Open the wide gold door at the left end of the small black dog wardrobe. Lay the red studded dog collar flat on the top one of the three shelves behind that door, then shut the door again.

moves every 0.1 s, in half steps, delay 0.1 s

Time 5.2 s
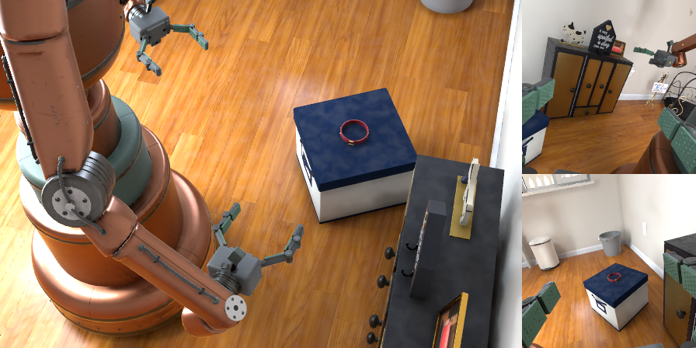C555 R485812438546513588589491455138e410730406 L432818563563507423423493437138e358737579

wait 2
R500498500 L500502500
Re490504499 L500506500e501506499
L500508500e500510497
Re480512495 L500512500e498516496
Re476514494 L500514500e498518496
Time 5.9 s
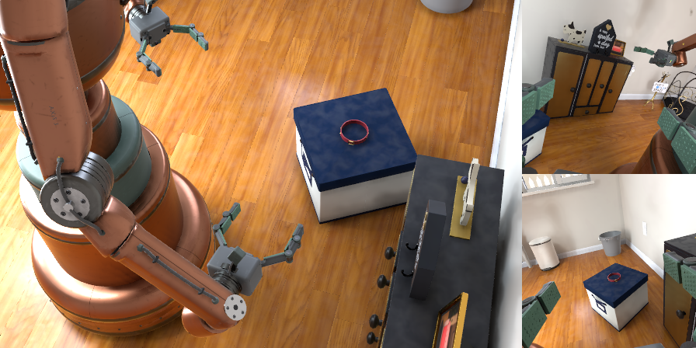C555 R485812438546513588589491455138e409731406 L432819563563507423423493437138e359738579

Re473516494 L500518500e498522496
Re471518493 L500522500e498524496
Re469520493 L500526500e498528496
Re467522491 L499530499e500530497
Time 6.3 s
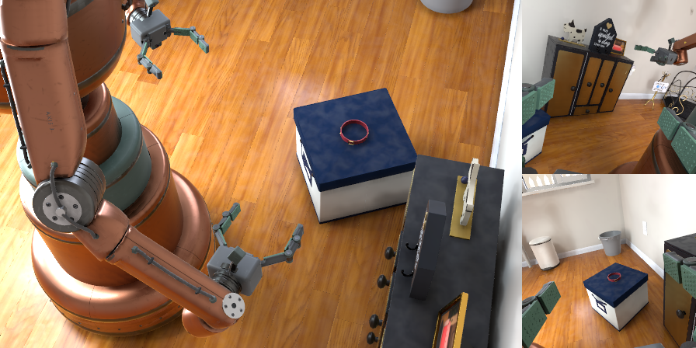C555 R485812438545513588589491455138e404734405 L432822563563507423423493437138e358742579

Re464524492 L500532500e498534496
Re466526490 L500534500e498538496
Re463526490 L500538500e498540496
Re464528489 L500540500e498544496
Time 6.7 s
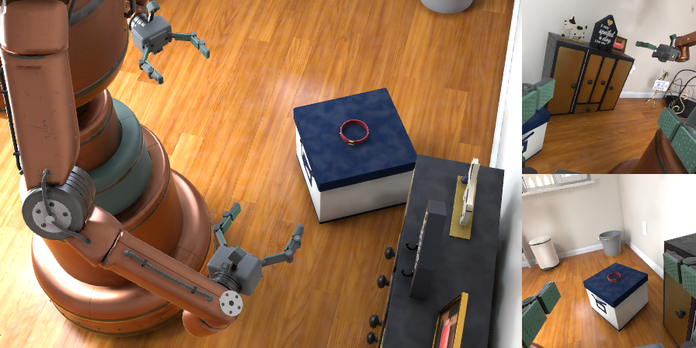C555 R485812438546513588589491455138e399738403 L432827562563507423423493437138e358747578

Re464530489 L500544500e497546494
R500498500e464530489 L500546500e497550494
Re464532489 L499550501e496552496
Re467532489 L499552501e496554496
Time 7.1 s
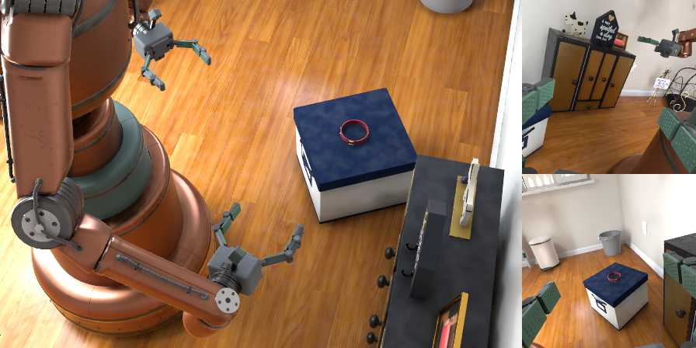C555 R485812438545513588589491455138e393742402 L432834562563507423423493437138e358755578

Re467532489 L499554501e496556496
Re468532487 L500554500e497558494
Re470532489 L499556499e498558496
R500498500e473532488 L499558499e501558499
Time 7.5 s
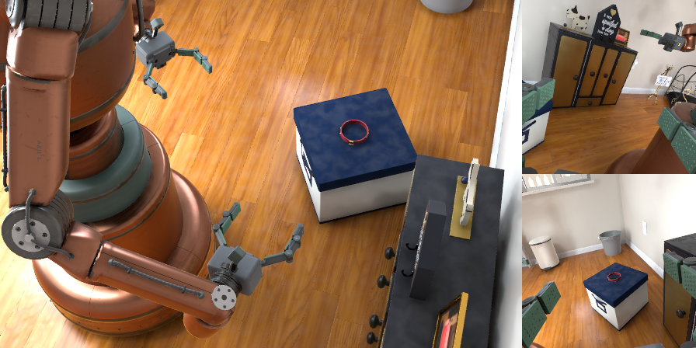C555 R485812438546513588589491455138e388747399 L431843563563507423423493437138e358764577

Re474532490 L499560499e504558501
Re475530488 L500562500e507558501
Re477530490 L500564500e509558502
Re478530491 L500564500e509558502
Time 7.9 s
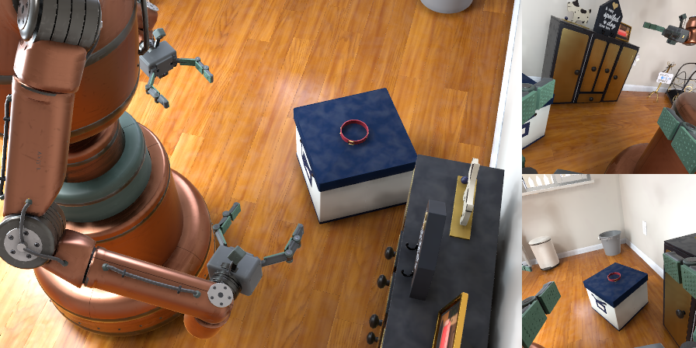C555 R485812438546513588589491455138e383752398 L431852562563507423423493437138e359773577

Re478528491 L500562500e506558503
Re481528491 L500558500e501558499
Re484526491 L500556500e497558494
Re484526491 L500556500e497558494
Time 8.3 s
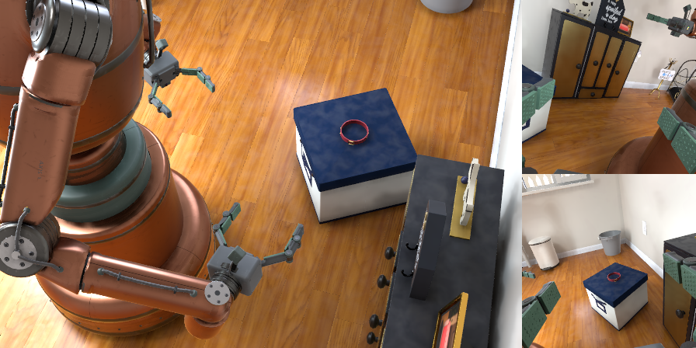C555 R485812438546513588589491455138e381755396 L431861562563507423423493437138e360780578

Re486526492 L500556500e494560495
Re484526494 L500558500e498560496
Re487526493 L500558500e497560494
Re487524493 L500558500e497560494
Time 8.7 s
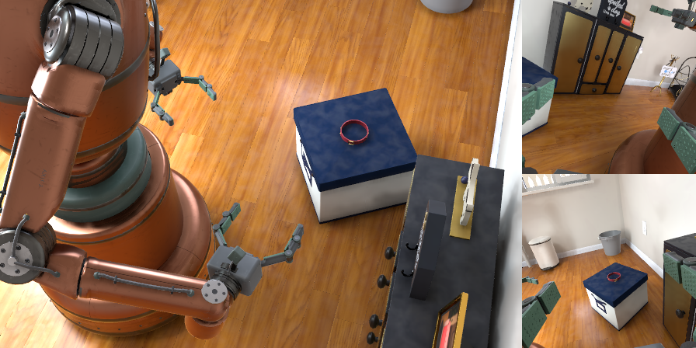C555 R485812438546513588589491455138e378760395 L431871562563507423423493437138e359791577

Re488524495 L500558500499500501500e498560496
Re490524496 L499558499e498560496
Re490522496 L499558499e498560496
Re491522498 L500558500e499560499
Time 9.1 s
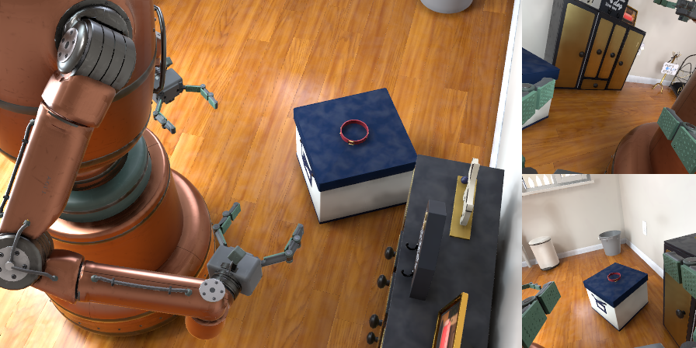C555 R485812438546513588589491455138e376764394 L431880562563507422423492437138e359801576

Re491522498 L500558500e499560499
Re492520500 L500558500e499560499
Re493520502 L500558500e498558496
Re493520502 L500556500e498558496
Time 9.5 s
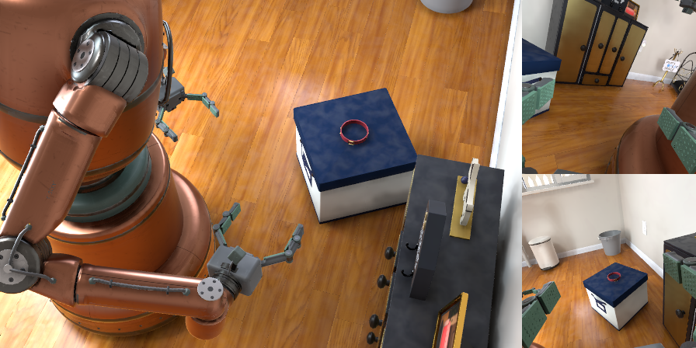C555 R485812438546513588589491455138e374767393 L431889562563507422423492437138e359810576

Re494518503 L500554500e497558494
Re494518503 L500552500e494556495
R500502500e496516504 L500550500e491556492
Re497516506 L500548500e490556491
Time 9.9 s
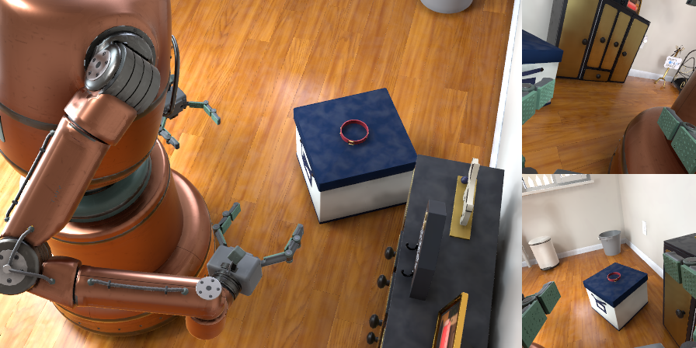C555 R485812438546513588589491455138e373769393 L431898562563507422423492437138e358819575

Re497514506 L500544500e493550493
Re499514507 L500540500e496544496
Re499512507 L500538500e500538500
Re499510507 L500536500e501536501
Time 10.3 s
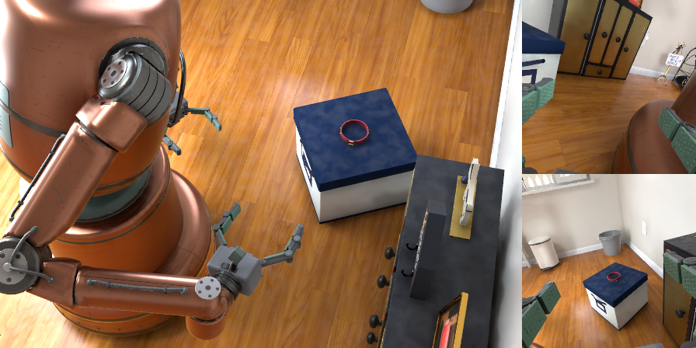C555 R485812438546513588589491455138e373771394 L431905562563507422423492437138e358827575

Re499510507 L500534500e501532501
Re499508507 L500530500e501530501
Re499508507 L500528500501500499500e501526501
Re500506506 L501524501e501524501
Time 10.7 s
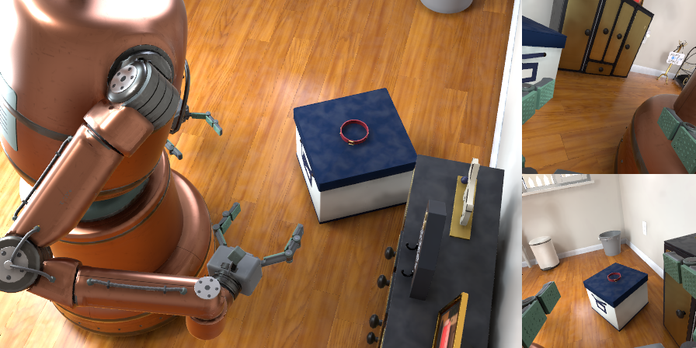C555 R485812438546513588589491455138e373772395 L431910562563507422423492437138e358832575

L501522501e501520501
R500502500 L501518501e501516501
L500514500e501512501
L500510500e501510501
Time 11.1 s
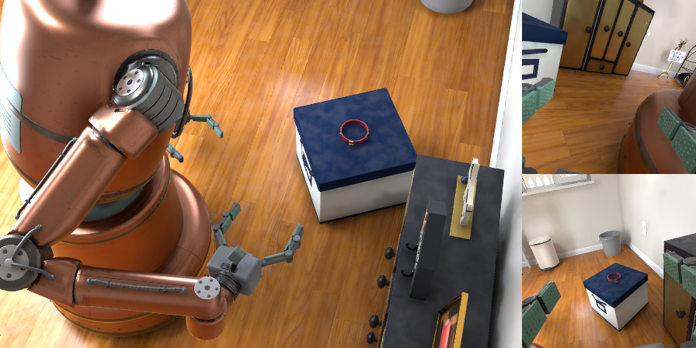C555 R485812438546513588589491455138e373772396 L432913563563507422423493437138e358834575

hold
hold
hold
hold
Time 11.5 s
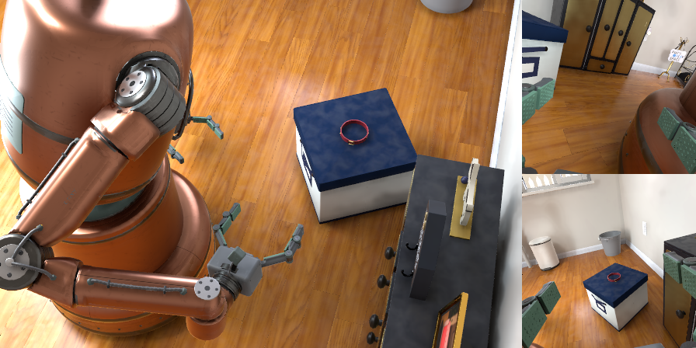C555 R485812438546513588589491455138e373773396 L432914563563507422423493437138e358835575

hold
R499506501499500499500
R499514501493498496500
R499528501488496492500
R499544504481494488500
R499560504475492483500e511514497
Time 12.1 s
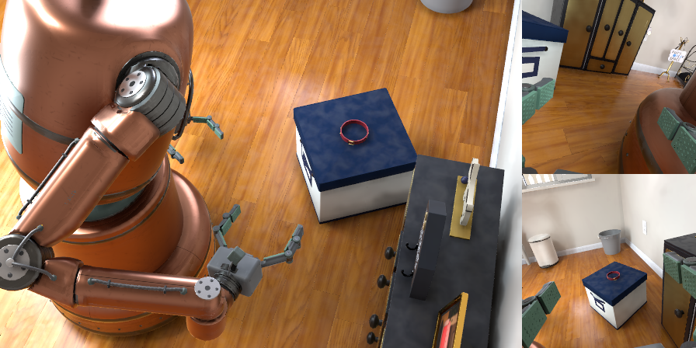C555 R485814439545514588589488456138e373773396 L432914563563507423423493437138e358835575

R497574506466488477500
R497588506461484472500
R497602506453480468500e520526496
R496612504447476463500e520528496
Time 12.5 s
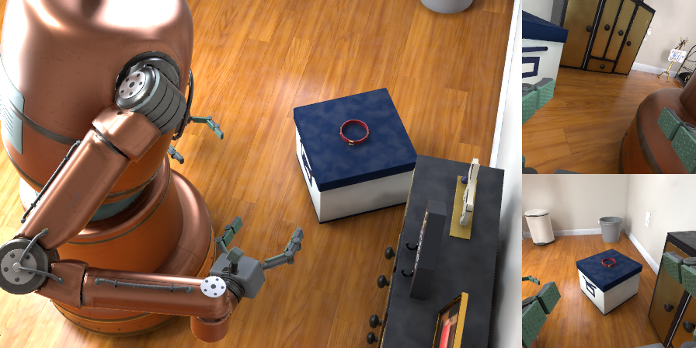C555 R485826440542525588589468467138e376778396 L432914563563507423423493437138e358835575

R494622503443470459500e525528496
R494628503437462453500e529530494
R494634500436456449500
R497636497431448445500
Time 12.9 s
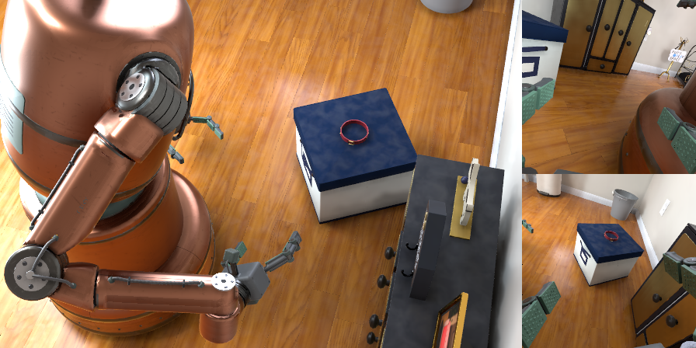C555 R484846440535542584581442495138e380783396 L432914562563507423423493437138e358835575

R497638494430440441500
R502636491427432438500
R507630490425424434500e540542501
R514624488424416432500e537542504
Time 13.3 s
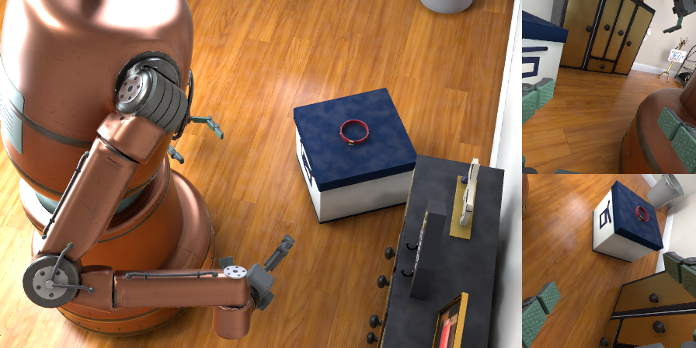C555 R484865440527559576557427537138e384789396 L432914562563507423423493437138e358835575

R521614486425410431500e540544507
R528602487425402431500e543544507
R538592488426396432500e544544508
R546578491426390432500e546544509
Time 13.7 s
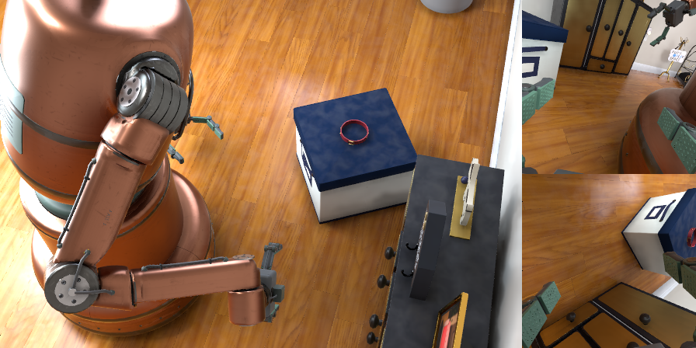C555 R487886437520580557492443582138e393797397 L432914563563507423423493437138e358835575

R556564495428388434500e544542511
R564550502429384435500e544542514
R570536510429384438500e543540515
R576524518430384441500e542538514
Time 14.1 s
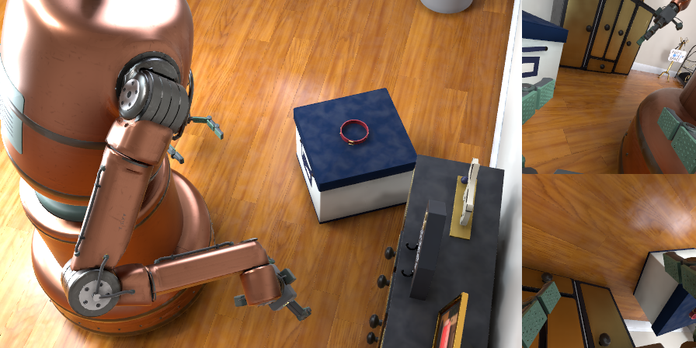C555 R495895437522589539436483575138e399802397 L432914562563507423423493437138e358835575

R579510526431386442500e540536515
R581498533433388446500e540534515
R580488540434392448500e537532515
R576480548437398450500e536530517
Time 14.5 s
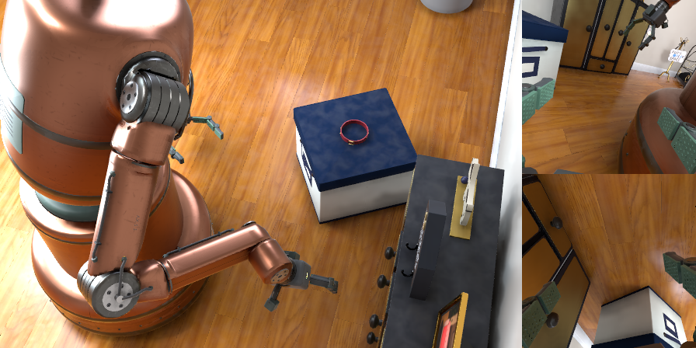C555 R508898441534592520406532510138e408809400 L432914563563507423423493437138e358835575

R572474552439404454500e532528516
R566468555443412459500e532524516
R559466557446420461500e529520513
R551464557452428464500e525518512
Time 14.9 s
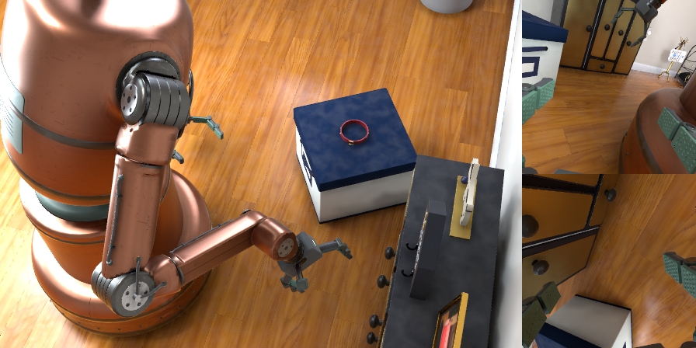C555 R520894449548587511427547450138e413813402 L432914562563507423423493437138e358835575

R542466555456436468500e522516509
R535468551463446472500e519514509
R529472543468454476500e516510506
R524476536475464480500e513508507
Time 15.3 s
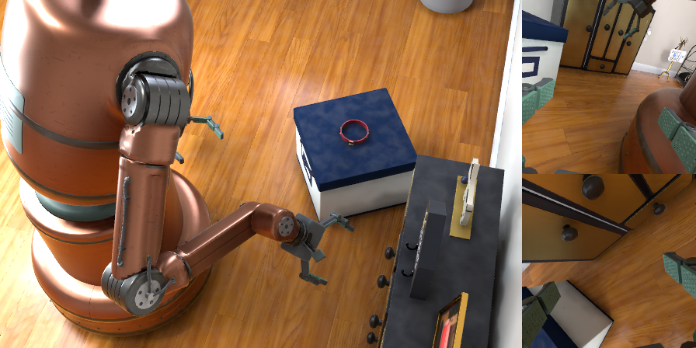C555 R526889457559580510458541419138e417815403 L432914563563507423423493437138e358835575

R515482528481474485500e509506505
R509488517487484491500e504504504
R505494510
hold
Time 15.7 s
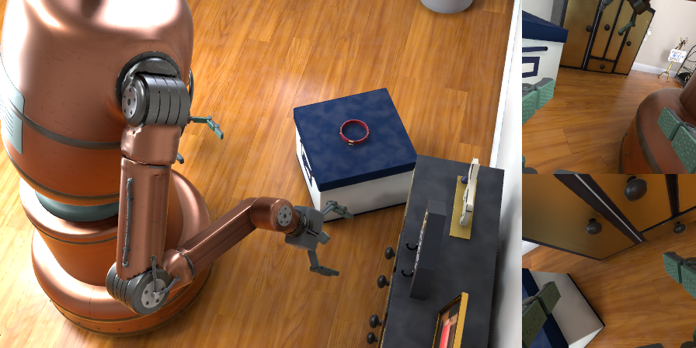C555 R529886461563577510472535410138e418816404 L432914562563507423423493437138e358835575

hold
hold
R518508501501500499460
R541520500501500499460
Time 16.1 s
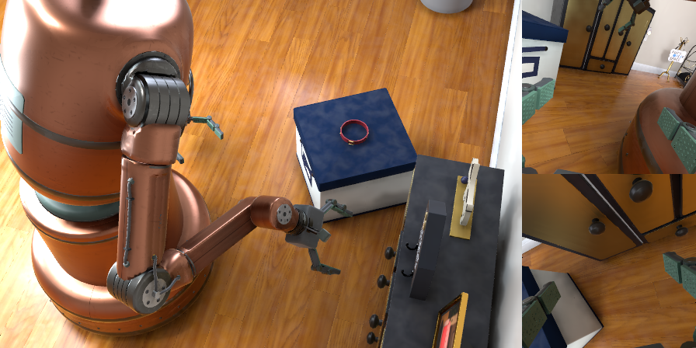C555 R529886462564576510474534410138e418816404 L432914563563507423423493437138e358835575

R568534500501500499460
R586542501501500501460
R598546500500500500460
R600546500500498500460
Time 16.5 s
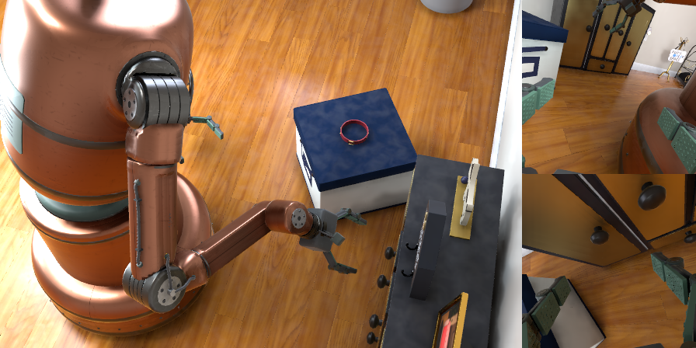C555 R539891462564576511474535410110e425819406 L432914563563507423423493437138e358835575

R591544499500500500460e576522526
R576540500500500500460e563518528
R558532499500500500466e546514524
R541524500
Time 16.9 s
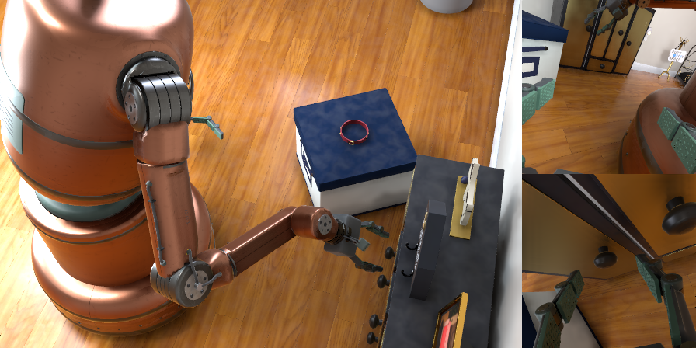C555 R553899462564576511474535410074e439822409 L432914562563507423423493437138e358835575

R524516498
hold
hold
hold
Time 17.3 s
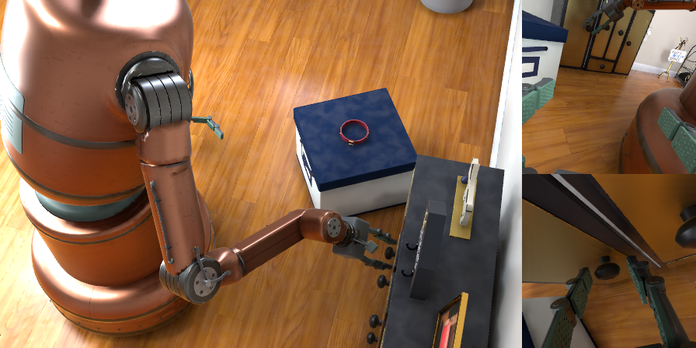C555 R558901462564576511475535410054e443823412 L432914563563507423423493437138e358835575

hold
R500498500500500500461
hold
hold
hold
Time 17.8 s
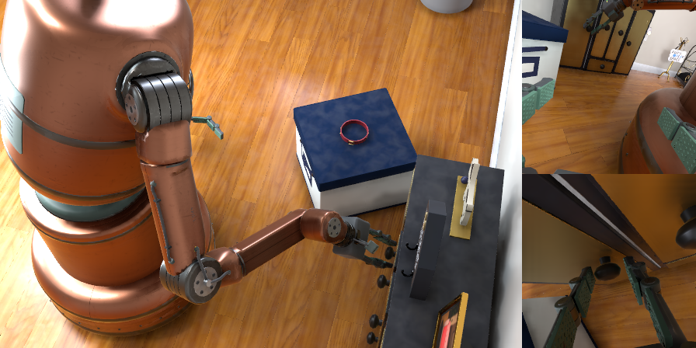C555 R558901462564576511475535410038e443823412 L432914563563507423423493437138e358835575

hold
hold
hold
hold
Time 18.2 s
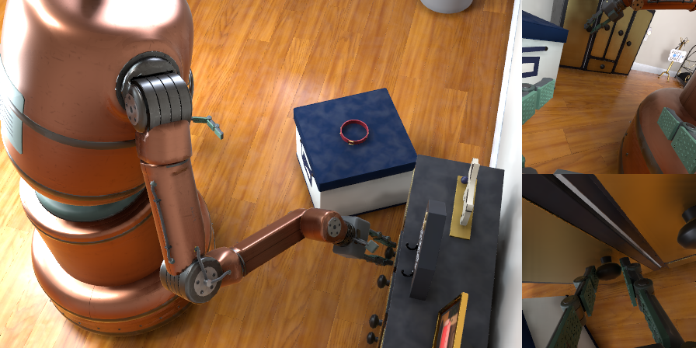C555 R558901462564576511475535410035e443823412 L432914563563507423423493437138e358835575

R492502503500506500500
R481502512501518501500
R466500523500530503500
R456500533502542504500
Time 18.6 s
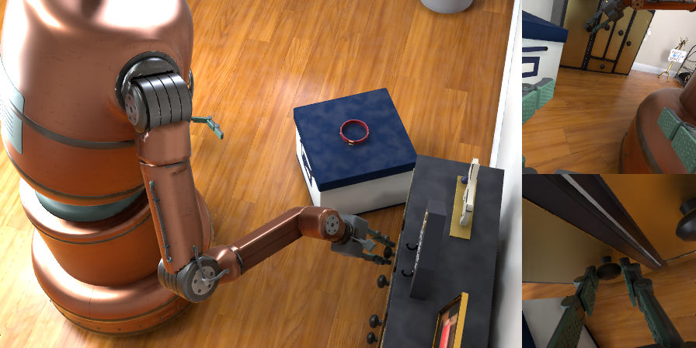C555 R555901464565576507469535412034e440826416 L432914563563507423423493437138e358835575

R452500540502546504500
R452500546503550506500
R455500551503550506500e461540622
R458500554504550504500
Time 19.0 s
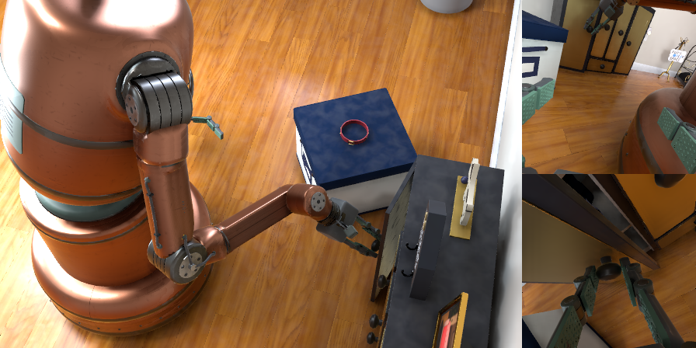C555 R548901471563577490446535424034e432833433 L432914563563507423423493437138e358835575

R463500558504550504500
R466500561503550503500
R472500563504550504500
R475500566504550504500
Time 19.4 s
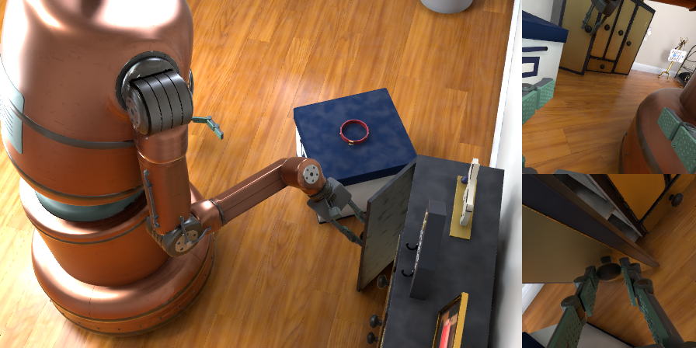C555 R543901478558578476428535440034e430837448 L432914562563507423423493437138e358835575

R479500567504548504500
R483502569504548504500
R490502570504548501500
R495502571504548501500
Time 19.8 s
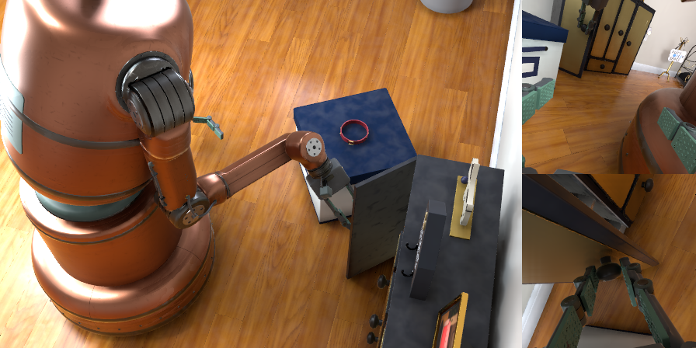C555 R540901490547579460413535467034e435838472 L432914563563507423423493437138e358835575

R500502571504548501500
R506500571506548503500
R510500569506546503500
R516500569507546501500
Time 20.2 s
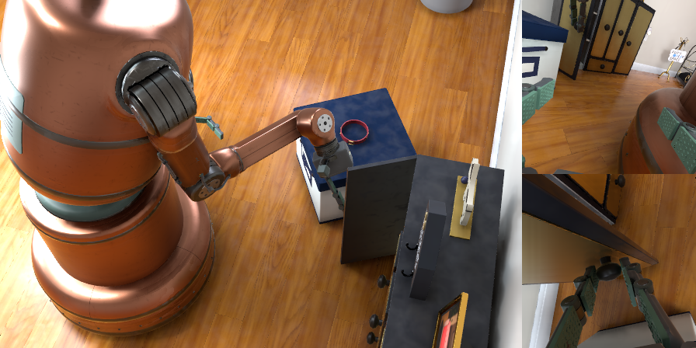C555 R540901499535580451407535490034e442836484 L432914563563507423423493437138e358835575

R520502567506546500500
R524502566506546500500
R526502557506540500500
R523502546506532500500
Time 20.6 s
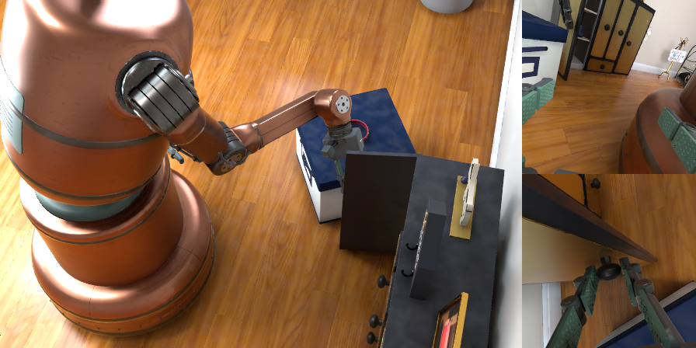C555 R543901511519581445408535520034e459828501 L432914563563507423423493437138e358835575

R517502532503520500500
R511502518
hold
hold
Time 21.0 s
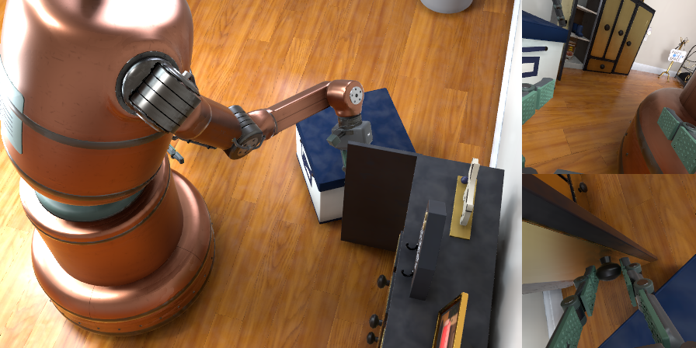C555 R545901514514582444411535530034e466824506 L432914562563507423423493437138e358835575

hold
hold
R502500504503496500518
hold
R502498504
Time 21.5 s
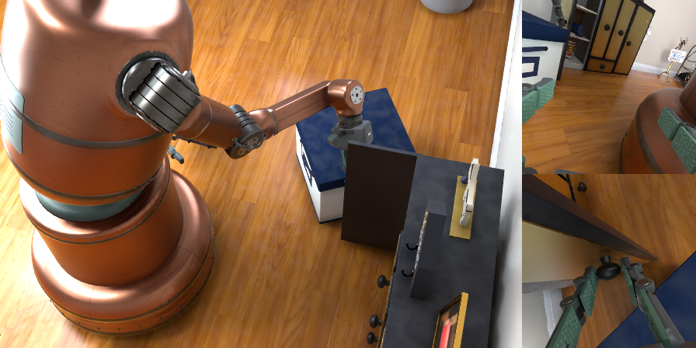C555 R545901515514582445411535529042e465824506 L432914563563507423423493437138e358835575

R502494504500496500500
R502486515497488500500 L500500500
R501474531493474502500
R499460548489456500500
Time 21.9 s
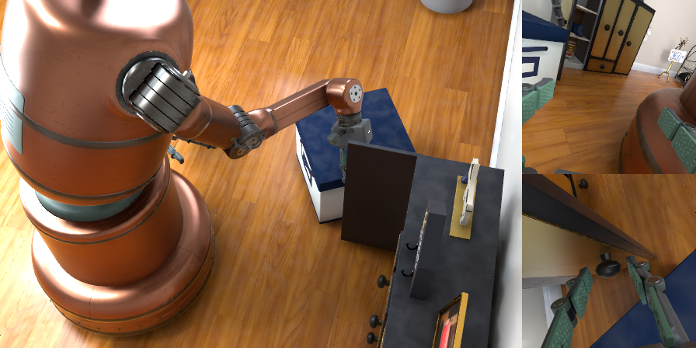C555 R545899517517582445409535524053e464824506 L432914563563507423423493437138e358835575

R497450560485440502500
R490452561483430501500
R483460557482426502500
R475472551480424501500
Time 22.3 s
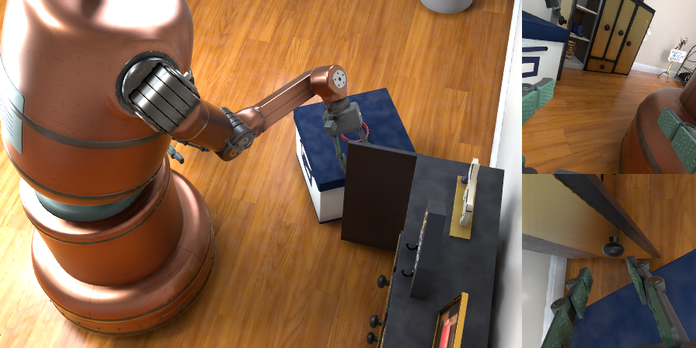C555 R545892526535577447407535489053e456827505 L432914563563507422423493437138e358835575

R468478547480424501500
R465482544480424501500
R465484541482424502500
R465486541482424502500
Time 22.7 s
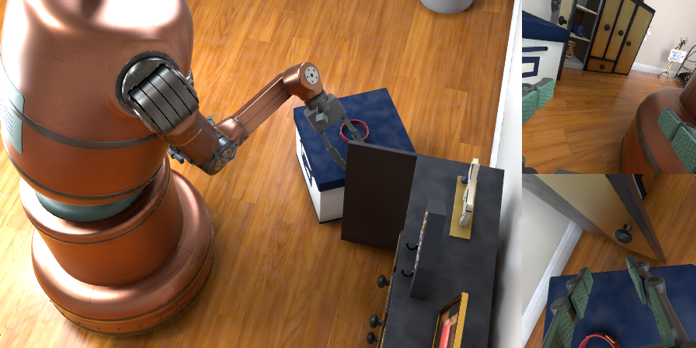C555 R540889533553573456417531453053e448830499 L432914563563507422423493437138e358835575

R465486541482424502500
R464484543482424502500
R464484543482424502500
R464484543483424501500
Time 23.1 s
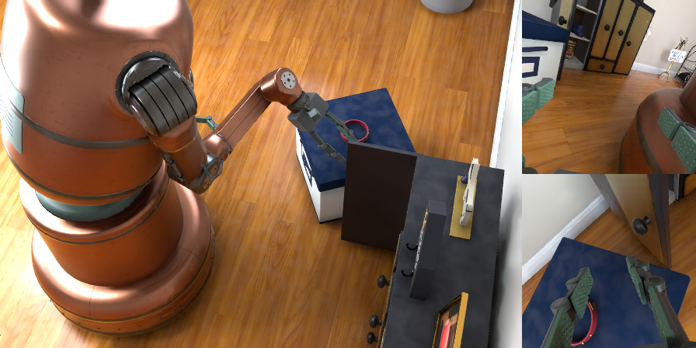C555 R534886540567570476448522418053e438835486 L432914563563507422423493437138e358835575

R464486543483424501500
R464486543483424501500
R464484543482424502500
R464484543482424502500
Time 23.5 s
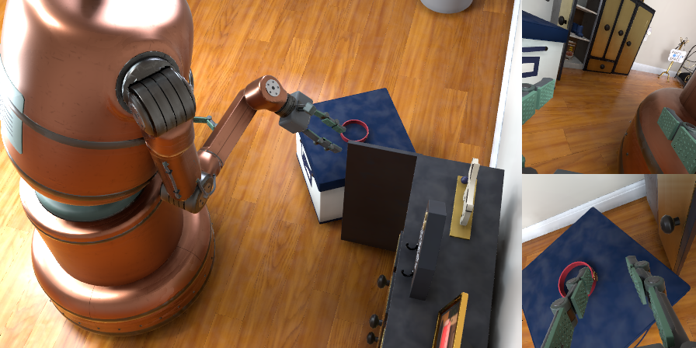C555 R528884547572569499486513402053e435837473 L432914563563507422423493437138e358835575

R462486541482426502500
R466486537485432502500
R470488532487440502500
R477492525490452502500e522500458
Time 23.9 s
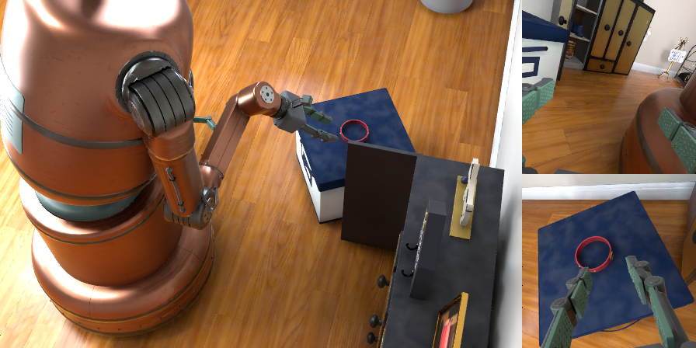C555 R523882553568571519524504403053e439838462 L432914563563507423423493437138e358835575

R482494519493466502500e519500471
R489496512494480500500e509500484
R496498504497490500500
hold
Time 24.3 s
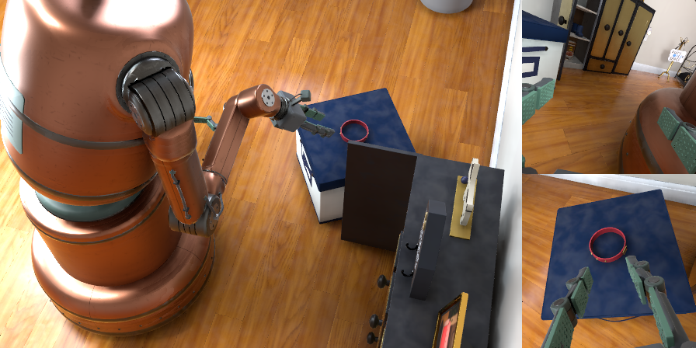C555 R521881555564572527538500408053e441838459 L432914563563507423423493437138e358835575

R500500500
hold
hold
R520512508505494491540
R542526514510490480540
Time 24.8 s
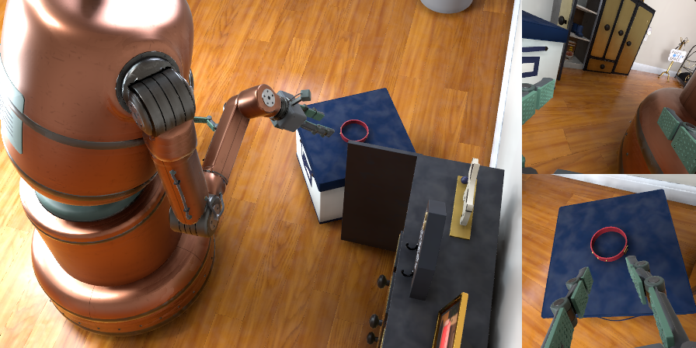C555 R521881556564571528539501408054e442838458 L432914563563507423423493437138e358835575

R566542520516486468540
R579548524520482464540
R583552528521480459540
R582556529521478462500
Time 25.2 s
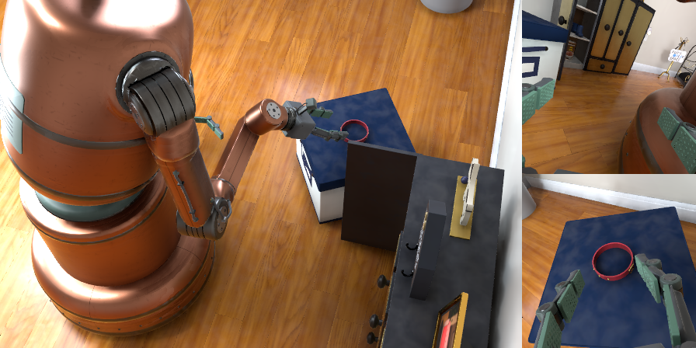C555 R533888559574556538546501411086e448837456 L432914563563507423423493437138e358835575

R568562527517480470500
R552564523513484480500
R536560517
R526550513504494496500
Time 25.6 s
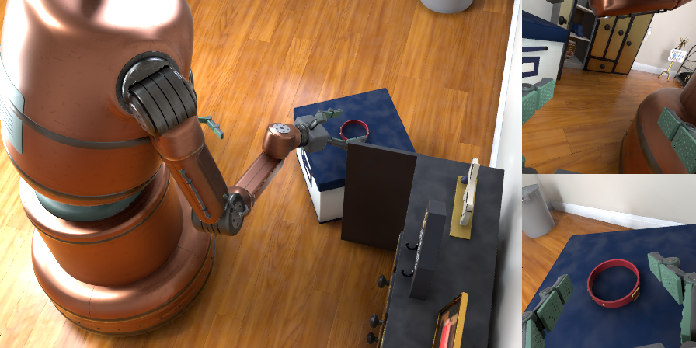C555 R542897563577541548553500415108e457836459 L432914563563507423423493437138e358835575

R516532509
hold
hold
R501502499
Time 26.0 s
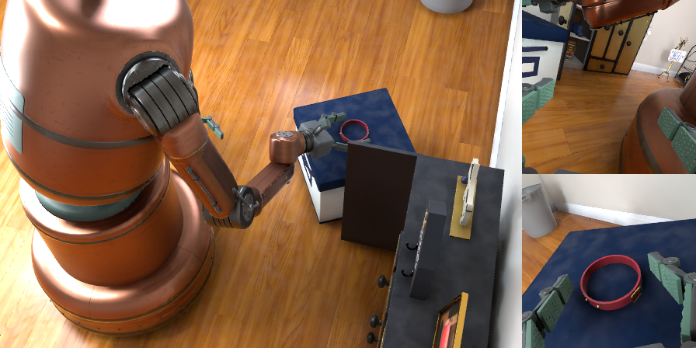C555 R544901564577540550554501416108e461835461 L432914563563507423423493437138e358835575

hold
hold
R500500500500500500460
R500500500500500500460
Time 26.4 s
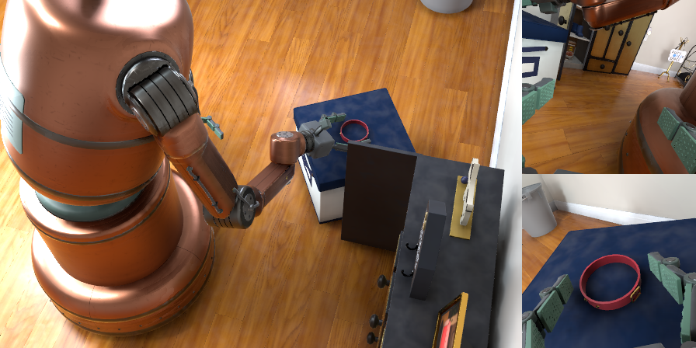C555 R544902564577541550554501416108e461835461 L432914563563507423423493437138e358835575

R500500500500500500460
R500498500500500500460
R500498500500500500460
R500498500500500500464
